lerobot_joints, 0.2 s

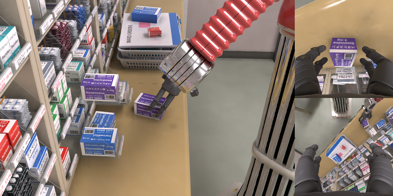R joints 104 -2 -68 59 92 -115 -26, 516 50 642, 0 0 -100, 0 100 0, 126, tips 18 -74 147, 18 74 147, -18 74 147, -18 -74 147. L joints 18 49 -66 105 8 -68 4, 391 309 57, 42 22 -88, -46 89 0, 92, tips 18 54 146, 18 -54 147, -18 -54 147, -18 54 147. Torso joints 704. Camera -354 1009 806, 62 -53 -58, -65 -76 -1
{"right_j1.pos": 103.9, "right_j2.pos": -1.9, "right_j3.pos": -68.0, "right_j4.pos": 59.5, "right_j5.pos": 91.6, "right_j6.pos": -115.4, "right_j7.pos": -25.6, "right_grip.pos": 100, "right_thumb_x.pos": 18.4, "right_thumb_y.pos": -73.8, "right_thumb_z.pos": 146.7, "right_index_x.pos": 18.4, "right_index_y.pos": 73.6, "right_index_z.pos": 146.7, "right_middle_x.pos": -18.4, "right_middle_y.pos": 73.6, "right_middle_z.pos": 146.7, "right_ring_x.pos": -18.4, "right_ring_y.pos": -73.7, "right_ring_z.pos": 146.7, "left_j1.pos": 17.6, "left_j2.pos": 49.1, "left_j3.pos": -65.8, "left_j4.pos": 104.8, "left_j5.pos": 7.6, "left_j6.pos": -68.5, "left_j7.pos": 4.2, "left_grip.pos": 73, "left_thumb_x.pos": 18.4, "left_thumb_y.pos": 54.0, "left_thumb_z.pos": 146.3, "left_index_x.pos": 18.4, "left_index_y.pos": -53.7, "left_index_z.pos": 146.9, "left_middle_x.pos": -18.4, "left_middle_y.pos": -53.7, "left_middle_z.pos": 146.8, "left_ring_x.pos": -18.4, "left_ring_y.pos": 54.0, "left_ring_z.pos": 146.9, "t1.pos": 703.8}

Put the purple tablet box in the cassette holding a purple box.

{"right_j1.pos": 104.0, "right_j2.pos": -1.9, "right_j3.pos": -68.0, "right_j4.pos": 59.4, "right_j5.pos": 91.7, "right_j6.pos": -115.4, "right_j7.pos": -25.6, "right_grip.pos": 100, "right_thumb_x.pos": 18.4, "right_thumb_y.pos": -73.8, "right_thumb_z.pos": 146.7, "right_index_x.pos": 18.4, "right_index_y.pos": 73.6, "right_index_z.pos": 146.7, "right_middle_x.pos": -18.4, "right_middle_y.pos": 73.6, "right_middle_z.pos": 146.7, "right_ring_x.pos": -18.4, "right_ring_y.pos": -73.6, "right_ring_z.pos": 146.7, "left_j1.pos": 18.2, "left_j2.pos": 48.3, "left_j3.pos": -66.3, "left_j4.pos": 102.0, "left_j5.pos": 7.6, "left_j6.pos": -66.5, "left_j7.pos": 4.0, "left_grip.pos": 64, "left_thumb_x.pos": 18.4, "left_thumb_y.pos": 46.4, "left_thumb_z.pos": 146.9, "left_index_x.pos": 18.4, "left_index_y.pos": -47.6, "left_index_z.pos": 146.9, "left_middle_x.pos": -18.4, "left_middle_y.pos": -47.2, "left_middle_z.pos": 146.9, "left_ring_x.pos": -18.4, "left_ring_y.pos": 48.0, "left_ring_z.pos": 146.9, "t1.pos": 703.5}
